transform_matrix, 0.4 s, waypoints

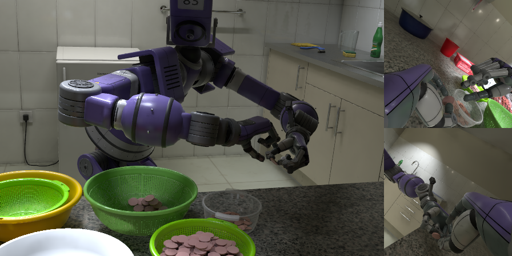R 492 -219 155, 31 56 -77, 37 67 64, 19, tips 15 23 124, 15 71 126, 6 43 74, -10 40 66. L 503 -195 115, -45 -82 -35, -88 48 0, 8, tips 18 -29 106, 18 -62 108, 6 -44 67, -10 -42 60. Camera 879 -1285 546, -47 83 -29, 86 51 5
right matrix: -0.876 0.369 0.311 0.492 0.483 0.673 0.561 -0.219 -0.003 0.641 -0.767 0.155; gripper: 0.019; thumb: 0.015 0.023 0.124; index: 0.015 0.071 0.126; middle: 0.006 0.043 0.074; ring: -0.010 0.040 0.066
left matrix: -0.167 -0.876 -0.452 0.503 -0.302 0.482 -0.822 -0.195 0.939 0.000 -0.345 0.115; gripper: 0.008; thumb: 0.018 -0.029 0.106; index: 0.018 -0.062 0.108; middle: 0.006 -0.044 0.067; ring: -0.010 -0.042 0.060

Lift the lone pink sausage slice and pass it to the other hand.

right matrix: -0.875 0.370 0.312 0.494 0.484 0.672 0.561 -0.216 -0.003 0.642 -0.767 0.151
left matrix: -0.166 -0.877 -0.452 0.503 -0.300 0.481 -0.824 -0.195 0.939 -0.001 -0.343 0.115; gripper: 0.007; thumb: 0.017 -0.031 0.106; index: 0.018 -0.059 0.106; middle: 0.006 -0.044 0.068; ring: -0.010 -0.041 0.060
